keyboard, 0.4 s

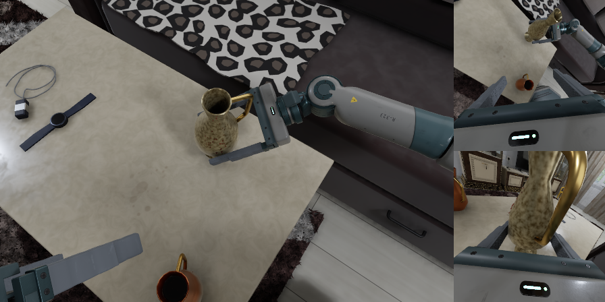R -51 601 340, -93 33 -18, -25 -18 95, 100. L -179 399 57, 40 81 42, 87 -48 10, 128. Camera 1206, -2 89 45, 100 2 0

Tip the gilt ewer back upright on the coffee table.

R> d21 f12 w27 k7 l2 x10
